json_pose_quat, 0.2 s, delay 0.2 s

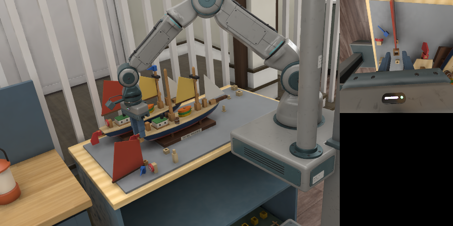R 411 438 152, 0 0 -100, 99 13 0, 29. Base. Camera -566 868 703, 78 -46 -42, -55 -82 -13
{"arm": {"position": [0.411, 0.438, 0.152], "rotation": [0.002, 0.661, 0.751, 0.000], "gripper": 0.029}, "base": [0.000, 0.000, 0.000]}

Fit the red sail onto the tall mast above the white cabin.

{"arm": {"position": [0.412, 0.437, 0.132], "rotation": [0.002, 0.663, 0.749, 0.000]}}
